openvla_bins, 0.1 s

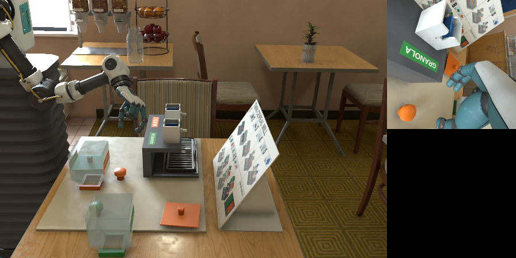R -222 -7 1344, -22 98 -2, 92 20 -32, 54, tips 15 12 124, 24 81 125, 7 81 125, -10 40 66, -21 39 59. Base. Camera 1516, 2 -91 -42

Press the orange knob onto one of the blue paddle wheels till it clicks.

123 137 126 125 141 134 143 128 128 128 128 128 128 128 128 128 128 128 128 128 128 128 128 128 128
